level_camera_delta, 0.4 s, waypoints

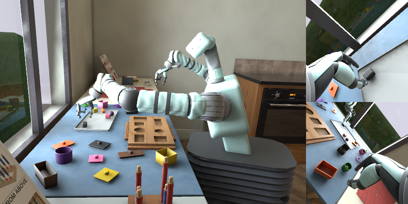R 61 275 1493, -1 100 0, -97 -1 -24, 18, tips 13 18 104, 12 61 105, 6 36 62. L -322 385 1093, 1 100 0, 97 -1 26, 24, tips 13 -14 104, 13 -65 105, 5 -37 63. Base. Camera 1247, 1 26 97, 100 -5 0

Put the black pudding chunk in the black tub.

R500500500500500500499t500500500i500500500m500500500 L496503504500498501499t500500500m500500500 B500500500
